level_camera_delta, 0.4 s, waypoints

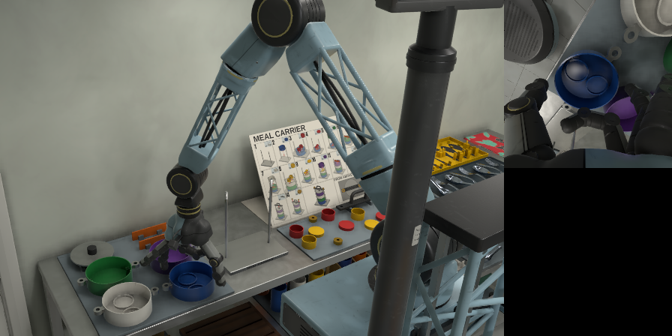R -138 910 1204, 1 100 -1, -92 1 38, 143, tips 0 -85 176, 30 123 158, 0 81 178, -30 -25 119. Base. Camera 972, 1 45 89, 100 -2 0

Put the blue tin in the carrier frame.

R500514500500500500499t500500500i500500500m500500500r500500500 B500500500
